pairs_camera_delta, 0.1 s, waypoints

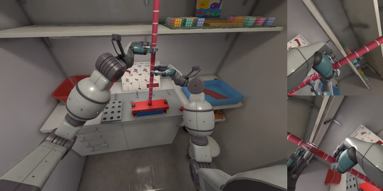R 59 -150 580, -100 -3 3, 4 -66 75, 18, tips 22 38 153, 31 77 155, 6 78 154. L 42 -243 487, 93 -24 28, 37 62 -69, 31, tips 21 -32 153, 30 -84 155, 6 -84 154. Base. Head -8 42. Camera 1551, 0 -74 -67

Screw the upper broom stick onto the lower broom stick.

R: position x=+0 y=+2 z=+2 rotation rx=-0.1 ry=+0.2 rz=-0.6 grip=-14 thumb thumb_x=+0 thumb_y=+33 thumb_z=-13 index index_x=-1 index_y=-23 index_z=-9 middle middle_x=+0 middle_y=-10 middle_z=-4 | L: position x=-7 y=+13 z=-15 rotation rx=+0.1 ry=+0.1 rz=+0.0 grip=-1 thumb thumb_x=+0 thumb_y=+0 thumb_z=+0 index index_x=+0 index_y=+1 index_z=+0 middle middle_x=+0 middle_y=+0 middle_z=+0 | base forward=+0 left=+0 turn_left=+0.0 | head pan=+0.5 tilt=+0.0
